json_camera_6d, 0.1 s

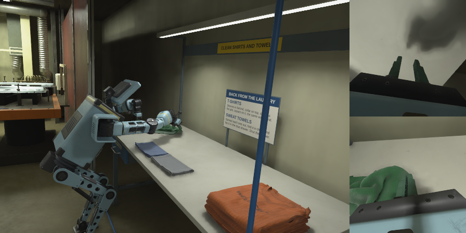R 51 106 2211, 46 63 63, 69 19 -70, 3. L -339 80 2207, 2 97 24, -45 -21 87, 32. Base. Camera 1404, 6 -98 -20
{"right": {"position": [0.051, 0.106, 2.211], "rotation": [0.557, -0.755, 0.346, 0.692, 0.191, -0.696], "gripper": 0.003}, "left": {"position": [-0.339, 0.080, 2.207], "rotation": [-0.892, 0.128, -0.433, -0.451, -0.209, 0.867], "gripper": 0.032}, "base": [0.000, 0.000, 0.000]}

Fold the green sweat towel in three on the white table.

{"right": {"position": [0.051, 0.106, 2.211], "rotation": [0.557, -0.755, 0.346, 0.692, 0.192, -0.696], "gripper": 0.006}, "left": {"position": [-0.320, 0.069, 2.203], "rotation": [-0.943, 0.091, -0.320, -0.333, -0.219, 0.917], "gripper": 0.032}, "base": [0.000, 0.000, 0.000]}
